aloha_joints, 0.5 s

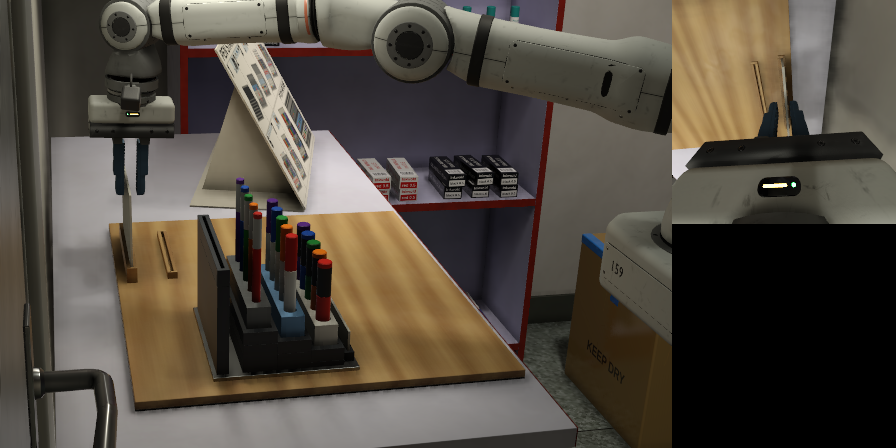R joints 27 76 22 1 80 63, 750 -354 132, 4 0 -100, 100 -1 4, 16. Torso joints 554. Base. Camera 865 1089 630, -26 -90 -36, -97 26 4
[0.480, 1.321, 0.384, 0.020, 1.404, 1.101, 0.15, 0.554, 0.000, 0.000, 0.000]

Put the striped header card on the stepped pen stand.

[0.479, 1.328, 0.378, 0.020, 1.403, 1.102, 0.00, 0.554, 0.000, 0.000, 0.000]
